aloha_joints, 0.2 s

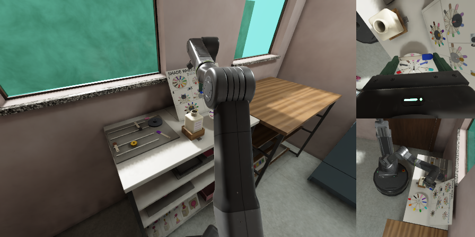R joints -50 43 31 0 106 -96, 510 431 188, -1 0 -100, 56 83 0, 91. Torso joints 195. Base. Head 42 34. Camera -103 62 496, 62 56 -55, 67 -74 0
[-0.865, 0.756, 0.537, 0.007, 1.852, -1.675, 0.83, 0.195, 0.000, 0.000, 0.000, 0.735, 0.586]

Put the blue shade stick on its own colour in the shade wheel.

[-0.790, 0.858, 0.462, -0.003, 1.820, -1.926, 0.74, 0.195, 0.000, 0.000, 0.000, 0.734, 0.586]
